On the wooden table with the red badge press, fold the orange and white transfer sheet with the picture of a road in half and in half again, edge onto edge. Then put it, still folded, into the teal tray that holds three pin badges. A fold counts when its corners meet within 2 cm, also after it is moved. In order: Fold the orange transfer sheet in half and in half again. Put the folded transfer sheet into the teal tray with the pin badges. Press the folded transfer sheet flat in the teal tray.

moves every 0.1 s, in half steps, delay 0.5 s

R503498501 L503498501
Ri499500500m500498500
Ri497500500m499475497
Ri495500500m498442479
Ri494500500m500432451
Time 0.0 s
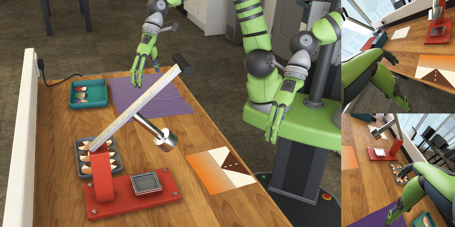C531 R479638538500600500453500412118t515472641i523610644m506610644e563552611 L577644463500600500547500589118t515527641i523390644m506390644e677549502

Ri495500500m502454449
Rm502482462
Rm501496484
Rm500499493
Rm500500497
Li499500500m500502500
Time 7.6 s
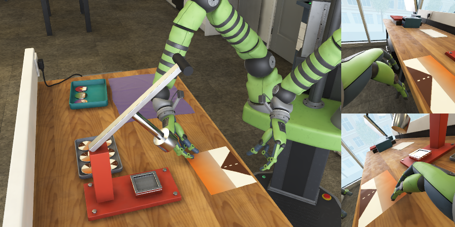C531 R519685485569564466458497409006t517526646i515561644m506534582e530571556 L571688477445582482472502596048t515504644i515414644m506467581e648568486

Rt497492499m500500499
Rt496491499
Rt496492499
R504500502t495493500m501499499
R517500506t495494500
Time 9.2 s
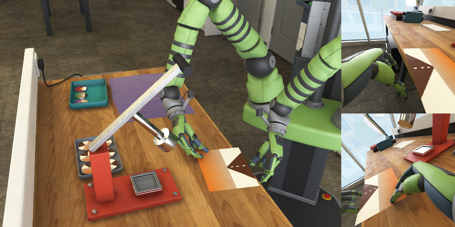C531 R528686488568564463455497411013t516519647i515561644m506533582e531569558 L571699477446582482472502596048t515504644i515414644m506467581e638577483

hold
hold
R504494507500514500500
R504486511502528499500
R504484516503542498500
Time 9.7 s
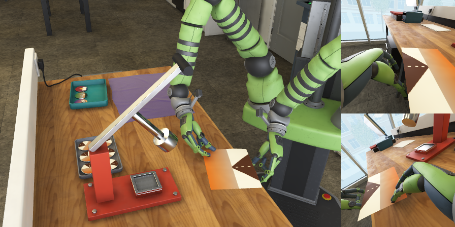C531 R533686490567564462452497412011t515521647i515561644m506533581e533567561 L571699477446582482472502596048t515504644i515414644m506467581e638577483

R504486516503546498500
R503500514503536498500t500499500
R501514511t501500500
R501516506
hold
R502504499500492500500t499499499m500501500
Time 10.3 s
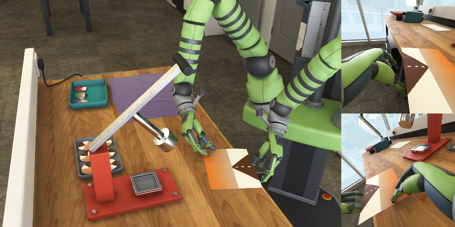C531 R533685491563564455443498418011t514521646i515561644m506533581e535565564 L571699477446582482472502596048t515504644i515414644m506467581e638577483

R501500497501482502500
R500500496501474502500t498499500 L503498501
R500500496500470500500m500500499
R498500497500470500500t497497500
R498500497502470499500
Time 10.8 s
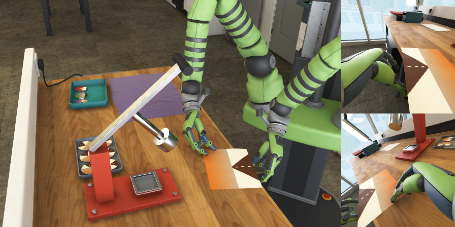C531 R533686492556564447431500427011t516521647i515561644m507533581e536564565 L571699477446582482472502596048t515504644i515414644m506467581e638577483

Rt497498500
R502500499t496498500
R503500501500494500500
hold
Rt496498499
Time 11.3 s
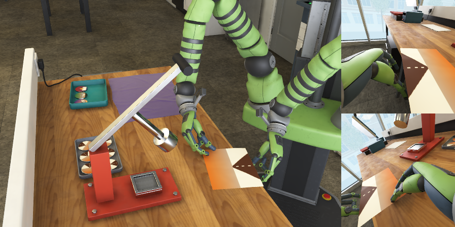C531 R533686492562564455442500419010t516522647i515560644m506534581e534565563 L571699477446582482472502596048t515504644i515414644m506467581e638577483

hold
L500494500
Ri499501500 L494468497500508500500
Rt495499499 L487440493500516500500
L486416492500518500500
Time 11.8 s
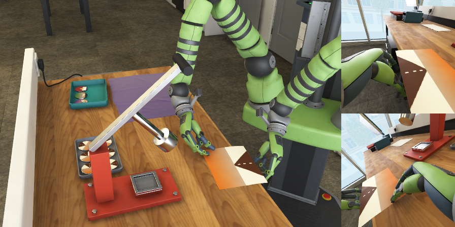C531 R533686492567564461450500414011t516521647i515561644m506533581e533566562 L571699477446582482472502596048t515504644i515414644m506467581e638577483

L485410494
R503502501 L478418494
L469430494
Rt495498499 L461440492
L458446491
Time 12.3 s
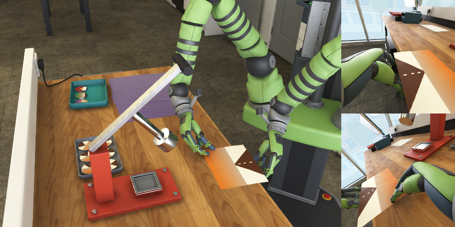C531 R533686492567564461450500414011t516521647i515561644m506534581e533566562 L570696477445582484474502597048t515504644i515414644m506467581e640575483

Rt495497499 L453454490
L450460489
L446472489
L443486489
L444504490
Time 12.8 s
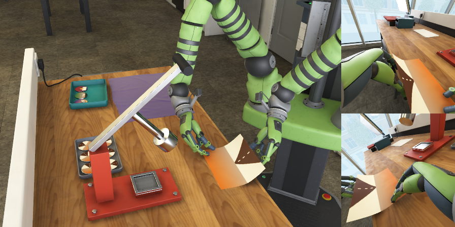C531 R533686492567564461450500414011t515522647i515561644m506534581e533566562 L565682476444582487480502598048t515504644i515414644m506467581e650567485

Ri500500501 L450520489
L467520494
L482514496
hold
Ri500501500
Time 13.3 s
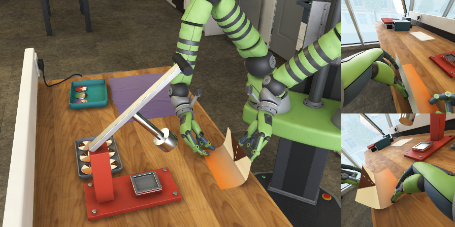C531 R533686492567564461450500414011t515521647i515561644m506534581e533566562 L555675474444582487480502598048t515504644i515414644m506467581e649567486

hold
hold
Rt494497499 L495510498498498501500
L488522495
L486532496500496500500
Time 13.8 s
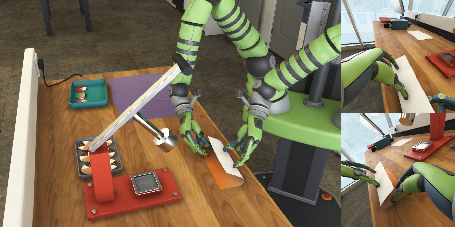C531 R533686492567564461450500414011t515521647i515560644m506533581e533566562 L548678472444582487480502598048t515504644i515414644m506467581e644571486

R502500503 L491534496500498500500
R500494509501506502500 L495532498
R499488519501512502500 L500530500
R496482537501516502500 L501522502
R491478553498514501500 L503512501
R491476565t500499500
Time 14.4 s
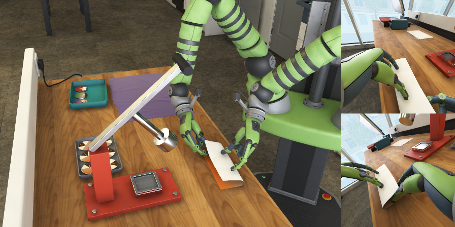C531 R533686492567564462450500414011t515521647i515561644m506533581e533566562 L547681472445582486478502598048t515504644i515414644m506467581e641573486

R494474563t501500500
R513470534500504500500
R531470498500506500500 Lt499500500
R548478459500510500500
R556494436500514500500
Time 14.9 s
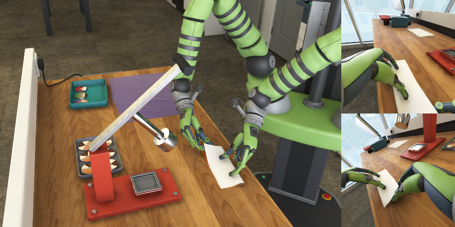C531 R531684497563564457444500417011t514521646i515561644m506533581e535564567 L546686471445582486478502598048t515504644i515414644m506467581e638576485

R546514439500514500500
R534532455
R521538477m500500501
R512538489t500499499
R507526496
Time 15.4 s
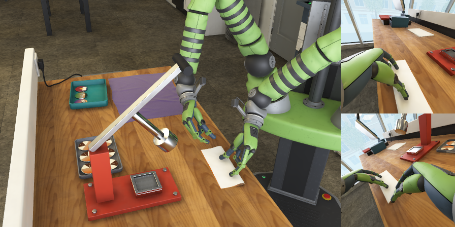C531 R535679499562564454440500420011t516522647i515561644m506534581e539560574 L546686471445582486478502598049t516504644i515414644m506467581e638576485

hold
Rt499498499 Lt498500500
hold
Rt498497500i500499500m500500499
hold
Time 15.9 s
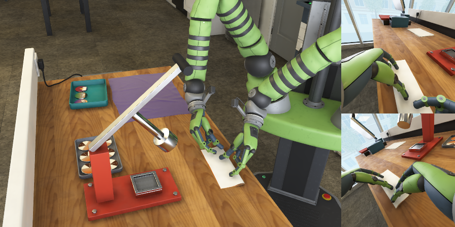C531 R540685492559564451436500423010t516522647i515561644m506534582e538562566 L546686471445582486478502598049t516504644i515414644m506467581e638576485

Rt497496500 L503498501t499497500i500503500
R504500502501498502500 L503484501t500492501i500508500
R504502502499498503500 L508470502t500488502i500512500
Rt497497499 L524468502501500502500t500494502i500506500m500500499
Rt496497499i499500499 L541476507503500501500t500480503i501519496m500500496e536476491
L542496506t500467502i502529491
L532512505t499503499i500498501m500501501
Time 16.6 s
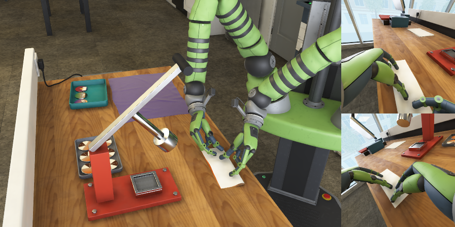C531 R540686492559564451436500423010t516522647i515561644m506534581e536563564 L546686471445582486478502598047t515503644i515416644m506467581e638576485

L518524504t499505498i499495503
Rt495497500i500500501 L510528501t498515498i498483505m500501502
L507522501m500500502
L504510500i500494501
L505492497t498502499
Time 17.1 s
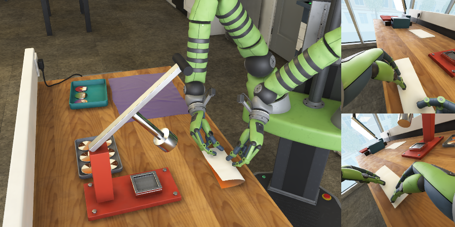C531 R540686492559564451437499423011t516521647i515561643m506534581e536564564 L551682472444582487478501598005t517475649i517446638m506465578e642573484

Rt494498499 L504480491500502500500
L506480478
Rt494498499i501501500 L509486467
L510506469t499500500
L507518480
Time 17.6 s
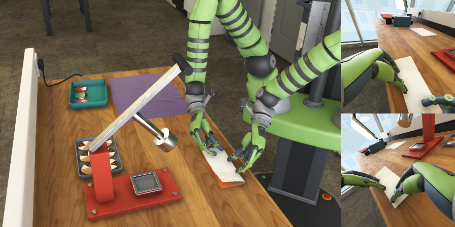C531 R540686492559564451437499423011t516521647i515561644m506533581e536563564 L552686472444582487478501598029t517491647i515427644m506466580e641574483

R502502503t494498499 L505520493
Ri499499500 L503512498
L504492495
L506478490
Rt494497499 L507478475t498499500
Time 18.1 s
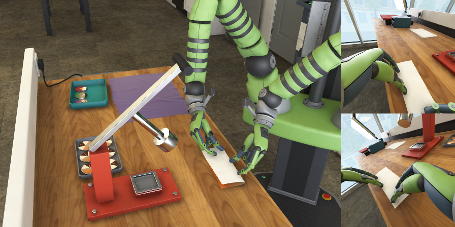C531 R540686492559564451437499423012t516521647i516561644m506534581e536563564 L553684468444582488479501598031t516492646i515427644m506466581e644573482

Rt493497499 L511486466
L510506469
L507520480
L505520493
L502514499t499500500
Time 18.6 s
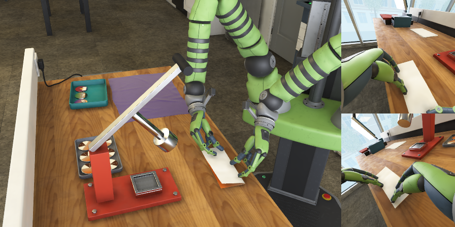C531 R540686492559564451437499423011t515521647i515561644m506534581e536563564 L554685466444582488479500598031t516492646i515427644m506466581e644573481

hold
hold
Lt498499500
hold
hold
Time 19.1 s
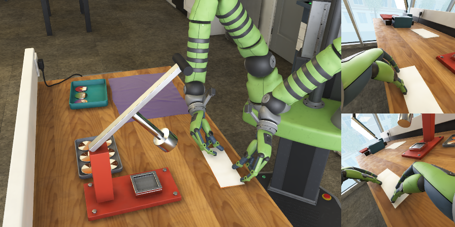C531 R540686492559564451437499423011t515521647i515561644m506534581e536563564 L555686462444582488479501598031t516492646i515427644m506466581e646574479

L511486503t499494501i500506500
R501502502 L520470507t499488501i500511500
L546468516500510500500i500511500
R501502502501498502500t493497499 L569474525500522500500t499491500i500506500
R499502498501486502500 L593488535500534500500t499497500i500503500
R495502496501474502500 L604500538500542500500t499497500
R493502492500462500500 L601514540503546501500t499490500i501512496m501501498
R491502492500456500500 L589530535503546501500t499499500i499500500m501501500
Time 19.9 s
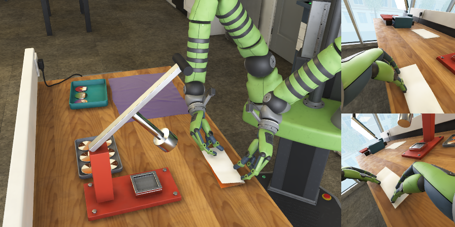C531 R540686492559564451437499423011t515521647i515561644m506533581e536563564 L556684462444582488479501598021t516486647i515435644m506465581e647573480

R491504492500452500500 L563554526502546499500t499496500i500503499
R491502492501452502500 L539574520502544499500t498502500i499494502e513546430
R492504493501452502500t494499499 L520590511500544500500
R491502492501452502500 L509592508500540500500
R491504492501450502500 L506570506501530502500i500499500
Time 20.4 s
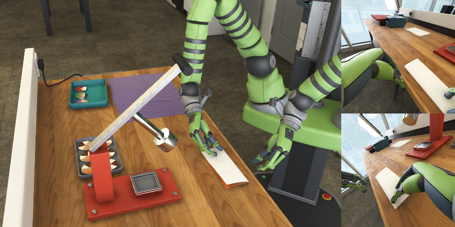C531 R539686491565564458447499416012t514520647i515561644m506533581e535564563 L572683469443582500501501600008t516478647i516445642m506465580e661565479

R491502492501450502500t494499499 Lt498499499m500501501
R492504493501450502500e489534444 Lt499499499
R493504492501452502500
R493504492500452500500 L501500502500502500500m500501501
R495502491500452500500 Lt499500499
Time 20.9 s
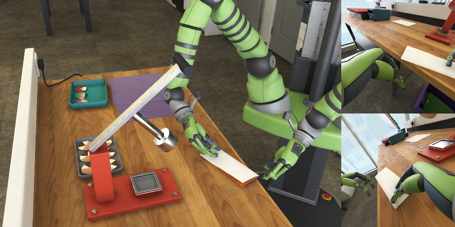C531 R538686490574564480474499403012t514520647i515561644m506533581e532569557 L578697473446582516529500596012t517480647i515439644m507465580e664572467

R495502491498452501500
R495500491499454503500t495499499 Lm500501501
R497482495499464503500
R499464498501480502500 Lm500501501
R510460501500506500500
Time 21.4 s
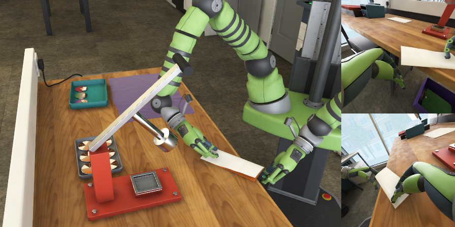C531 R537686489577564504505500400011t515521647i515561644m506533581e530574548 L579701474446582520534500594012t517479647i515439644m506465581e664577462

R520468503500528500500t500499500
R528484505500544500500t501499500
R530494504500548500500t501499500
R524510502500538500500e511476528 Lt499502498m500501501
R517524502500524500500t500499500
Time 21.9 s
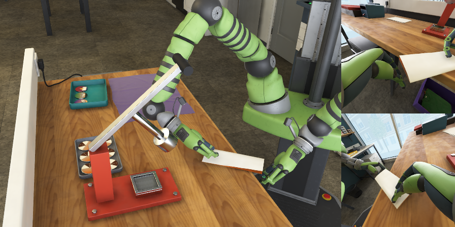C531 R536684489574564521528500404010t513522646i515561644m506533581e530579542 L578701473446582520535500594010t517477647i515439644m506465581e664577462

R510532501
R505530502
R504522502t500500499m500500501
hold
R503504501m501500500
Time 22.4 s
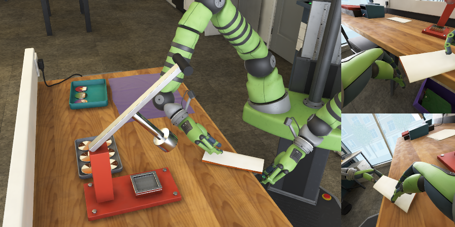C531 R541681488577564503504500400011t515522647i515561644m506533581e533571550 L579701474446582520534500594008t517476647i515439644m506466582e664577462

Rt498498500
Rt498497500
Rt497496500m500500499
Ri500501500
hold
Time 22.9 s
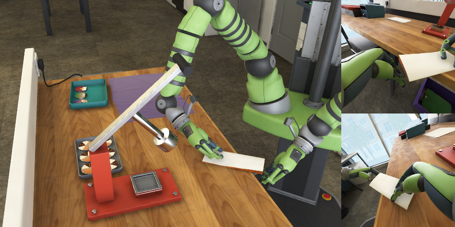C531 R541686488577564500501500400009t517523647i515561644m506534582e532573548 L578701473446582520534500594006t517474646i515439644m506466582e664577462

Rt496497500
L491478500498504501500
R501502502498500501500 L478452501497508502500
L470426501497512502500
Rt495497499 L471412502497510502500m499500501
L477408504498508501500m500500501
Rt494497499 L478408506t498506499
L475412509m500501500
Rt494497499 L470416512t498505499
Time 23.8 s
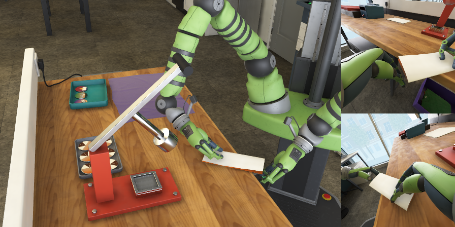C531 R541686488577564500501500400011t516522647i515561644m506533581e532573548 L577699473446582520536500593006t517474646i515439644m506466582e665576463

L460424515m500500499
L449432520
Rt493497499 L439444523t499503500m501500499
L431454525
L426466528
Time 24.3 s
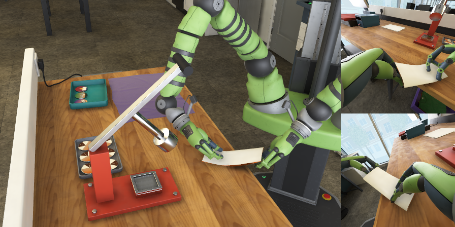C531 R541686488577564500501499400011t516521647i515561644m506533581e531573548 L572683474447582522540502592008t517475647i515439644m506466582e672565473

Rt493497499 L424474529
Rt492497499 L424480529
L427486530t498501500
L434494526
L443504521
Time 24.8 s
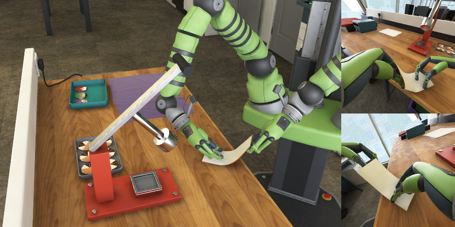C531 R541686488577564500501499400011t516521647i515561644m506533581e531573548 L563671477447582522540502591010t516477647i515439644m507466582e671559483

Rt492497499 L454514517
L467524514
L488530507498496501500
L509534500498494501500
Rt491497499 L526536490498490501500
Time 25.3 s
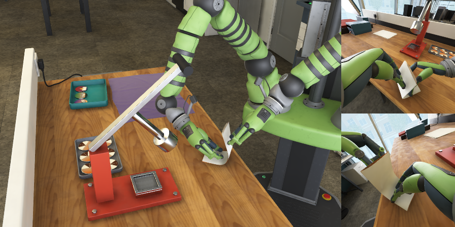C531 R541686488577564500501499400011t516521647i515561644m506533581e531573548 L549667482447582522540501591010t516478647i515439644m507466582e661560488

L534538487500492500500
L534538487
L529534490500496500500
L520524495
L512514498
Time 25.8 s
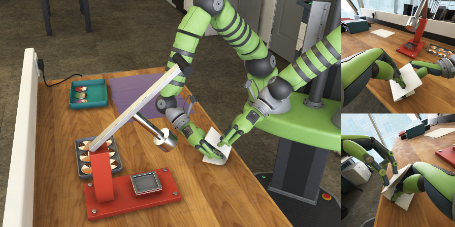C531 R541686488577564500501499400011t516521647i515561644m506533581e532573548 L543672484447582521539502592010t516478647i515439644m507466582e654564488

hold
hold
hold
Rt491497499 L494500506500506500500
R502500503 L486500508500510500500
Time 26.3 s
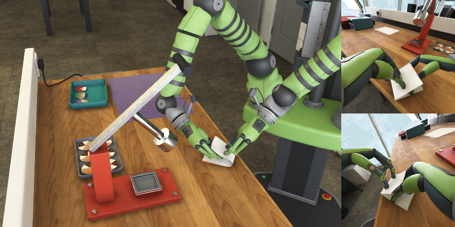C531 R541686488577564500501499400011t515521647i515561644m506533581e532573548 L548678482446582519536502593010t516478647i515439644m507466582e653566484

R499494503 L484500509
R494486506
R469484511 L496504505
R444486515 L498510504
R421490519t499500500 L495516503
R413490521500502500500t501501500 L495522503
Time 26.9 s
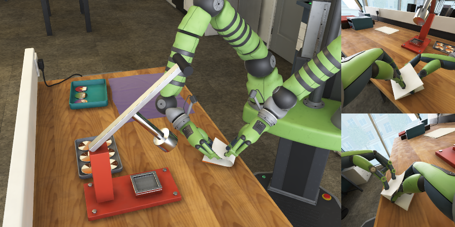C531 R541686488577564500501499400011t515521647i515561644m506533581e532573548 L548679482446582520537502593010t516478647i515439644m507466582e653566484

R423480518t502501500 L495524503
R442464512 L496524505
R477452499 L497520502
R509450488e524474510 L498514501
R541470479e526476501
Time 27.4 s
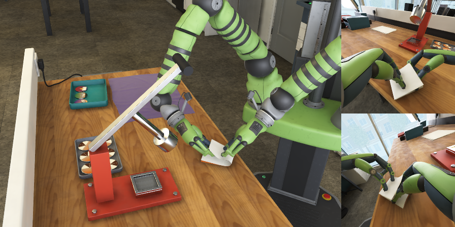C531 R535684490577564500501499400012t513520646i515561644m506533581e530573550 L546681483447582521539502592010t516478647i515439644m507466582e651568483

R561498474e521486488 L503504501
R559530478 Lt498501500
R546550483
R527552491t499499499m500500501 Lt498502500
R516546496 Lt497502500
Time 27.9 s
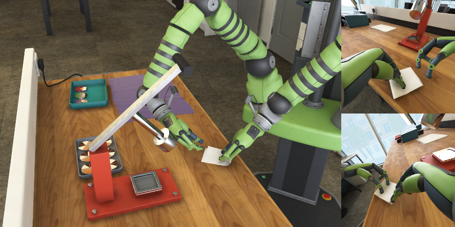C531 R525678491577564499500499400011t516522647i515561644m506533581e529573552 L544685484447582521539502592010t516478647i515439644m507466582e648571482

hold
R504514500
R503504501 Lt496502500
hold
Rt498497499 Lt496503499
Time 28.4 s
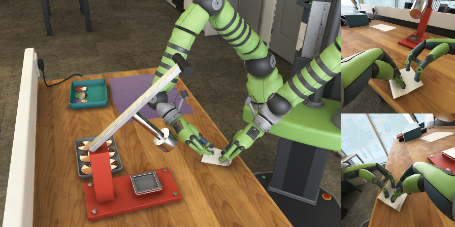C531 R534683487577564500500499400010t516522647i515561644m506534581e531573549 L544685484447582521539502592010t516478647i515439644m507467582e648571481

Rt497496500m500500499
R503500501 L504500502t496503499
Rt497496500 L509490504502492499500e505496504
Rt496496500 L518482508503486498500t495503499e511486515
L533478514503484498500
L545482518
Rt495497499 L547490517t499501500
R503502501t495497499 L540498510t500501500
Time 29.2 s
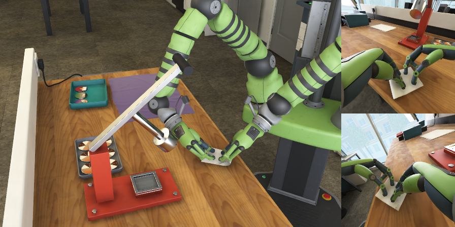C531 R534686487577564499500499400010t517522647i515561644m506534581e530575547 L544685483447582521539502592011t516479647i515439644m507467582e648571481

L530506504
L522510499
Rt495498499 L516516500
L513520499
Rt494498499 L511518499
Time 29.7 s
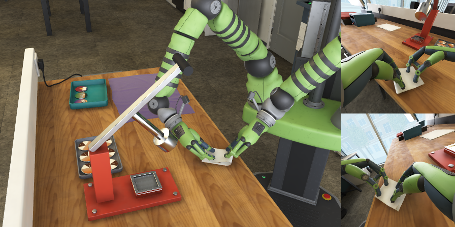C531 R534686487577564499500499400011t516521647i515561644m506533581e530575547 L550683486446582518532500595010t515478647i515439644m506467582e651568484

L509516500t497501500
R501502502 Lt495501500
L507512501502500499500
Lt495501500
Rt493498499 Lt494501499i498499500
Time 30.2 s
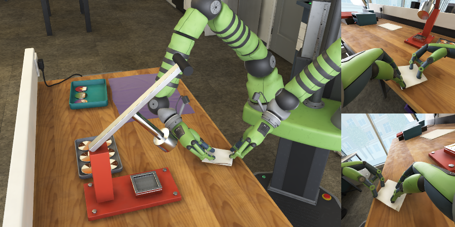C531 R534686487577564499500499400012t516521647i515561644m506534581e530575547 L553684486446582518532500595010t518478647i515439644m507467582e652568483

Lt494502499
Lt494502499
Lt494502499
L509506500
Rt493498499 L505496497499496498500t493503499
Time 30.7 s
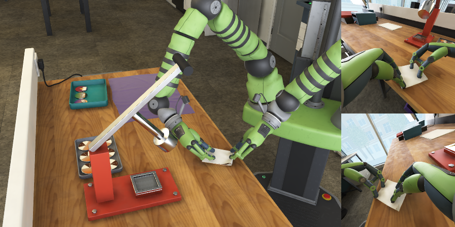C531 R534686487577564500500499400012t516521647i515561644m506534581e530576547 L553685486445581519533500595010t517478647i516440644m507467582e652568482

Rt492498499 L502480495499492498500
L496476489
L486476480t494503499
L489488481t497503500i501500500
L496502484500498500500t500501500
L505512493
L511516496
